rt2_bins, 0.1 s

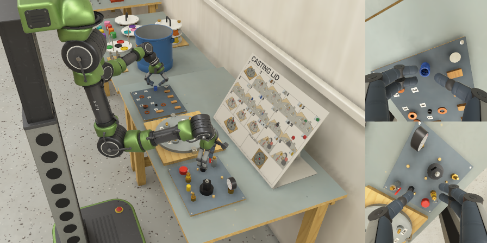R 481 -337 966, 0 0 -100, -76 -65 0, 50, tips 0 -34 145, 12 33 147, -12 33 147. L 511 460 865, -6 3 -100, 89 -45 -7, 28, tips 0 23 130, 12 -22 131, -12 -22 131. Base. Camera -10 -1317 1987, 29 74 -60, 93 -36 1

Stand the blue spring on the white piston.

0 128 128 128 128 128 128 154 128 128 128 128 128 128 128 128 128 128 128 124 128 128 128 199 128 128 128 128 128 128 128 128 128 128 128 128
